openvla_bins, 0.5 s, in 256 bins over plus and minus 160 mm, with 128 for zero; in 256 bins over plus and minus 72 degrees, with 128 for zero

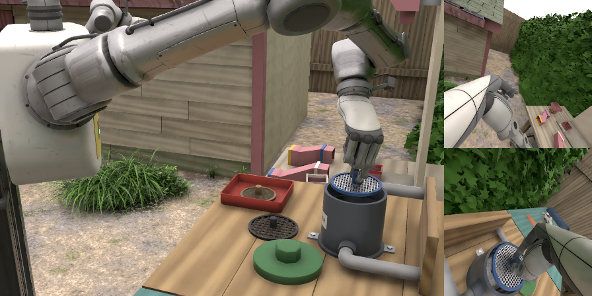R 260 51 959, -11 93 34, 7 35 -94, 3, tips 16 35 134, 18 62 136, 7 48 68, -12 47 60. L -167 -331 1611, 76 64 -11, -34 25 -91, 104, tips 9 10 133, 25 -112 135, 7 -113 135, -11 -113 131. Base. Camera 535, -1 -94 -35

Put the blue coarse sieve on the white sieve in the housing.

128 140 132 126 128 129 0 128 128 128 128 128 128 128 128 128 128 128 128 128 128 128 128 128 128 255 128 128 128 128 128 128 128 128 128 128 128 128 128 128 128
